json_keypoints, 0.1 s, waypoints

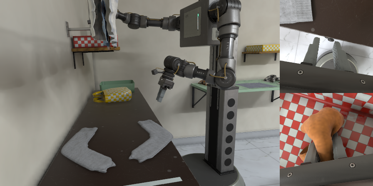R 768 -266 1231, 49 20 -85, 38 -92 0, 21. L 452 221 906, 37 -5 -93, -13 -99 0, 28. Base. Camera 819 1207 1162, -25 -95 -20, -96 26 -4
{"right": {"points": [709.8, -290.3, 1333.5, 760.3, -247.4, 1231.4, 776.0, -285.4, 1231.5]}, "left": {"points": [407.4, 226.3, 1017.6, 448.7, 196.9, 906.3, 455.1, 244.3, 906.4]}, "base": [0.0, 0.0, 0.000]}

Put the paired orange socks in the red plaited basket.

{"right": {"points": [710.6, -289.1, 1331.3, 760.4, -247.5, 1228.4, 775.6, -284.4, 1228.6]}, "left": {"points": [406.4, 226.1, 1017.7, 447.7, 196.7, 906.3, 454.1, 244.1, 906.5]}}
